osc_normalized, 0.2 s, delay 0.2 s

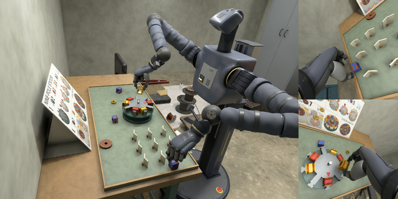R 472 -95 170, 1 1 -100, 86 -51 0, 15, tips 15 25 124, 15 67 125, 7 45 63, -10 43 56, -22 42 51. L 461 352 73, 0 0 -100, -100 -5 0, 23, tips 15 -20 124, 15 -74 126, 6 -43 74, -10 -40 66, -22 -39 60. Base. Camera 795 808 628, -34 -81 -48, -93 34 9

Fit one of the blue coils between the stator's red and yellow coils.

[-0.113, -0.042, -0.188, 0.004, 0.003, -0.142, 0.99, 0.000, 0.000, 0.000, 0.000, 0.000, 0.000, 0.000, 0.000, 0.000, 0.000, 0.000, 0.000, 0.000, 0.000, 0.000, 0.000, 0.000, 0.000, 0.000, 0.000, 0.000, 0.52, 0.000, 0.000, 0.000, 0.000, 0.000, 0.000, 0.000, 0.000, 0.000, 0.000, 0.000, 0.000, 0.000, 0.000, 0.000, 0.000, 0.000, 0.000]
